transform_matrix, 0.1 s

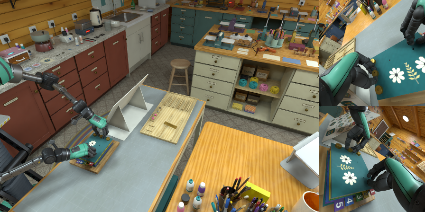R 517 75 82, 32 28 -91, 66 62 42, 2, tips 15 39 124, 23 56 126, 6 56 126, -10 40 66, -21 39 60. L 514 229 81, -1 3 -100, -100 5 1, 15, tips 15 -28 125, 24 -60 126, 7 -56 126, -10 -40 66, -21 -39 59. Base. Camera 988 -568 977, -12 78 -61, 99 17 1
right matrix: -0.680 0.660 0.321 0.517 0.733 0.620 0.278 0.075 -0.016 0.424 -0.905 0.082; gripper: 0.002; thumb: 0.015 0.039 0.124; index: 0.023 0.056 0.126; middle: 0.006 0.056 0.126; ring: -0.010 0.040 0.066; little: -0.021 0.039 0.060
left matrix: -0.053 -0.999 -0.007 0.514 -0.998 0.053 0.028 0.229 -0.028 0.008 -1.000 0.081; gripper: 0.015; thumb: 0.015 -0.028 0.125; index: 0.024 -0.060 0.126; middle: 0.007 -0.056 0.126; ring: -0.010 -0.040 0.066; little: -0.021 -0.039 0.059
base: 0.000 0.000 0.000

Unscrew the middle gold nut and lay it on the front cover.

right matrix: -0.679 0.663 0.316 0.517 0.734 0.623 0.271 0.074 -0.017 0.415 -0.910 0.073; gripper: 0.016; thumb: 0.014 0.026 0.127; index: 0.023 0.055 0.125; middle: 0.006 0.055 0.126; ring: -0.010 0.041 0.066
left matrix: -0.430 -0.903 0.006 0.514 -0.903 0.430 0.012 0.228 -0.013 0.000 -1.000 0.079; gripper: 0.000; thumb: 0.016 -0.039 0.122; index: 0.023 -0.049 0.123; middle: 0.006 -0.053 0.124; ring: -0.010 -0.040 0.063; little: -0.021 -0.039 0.056
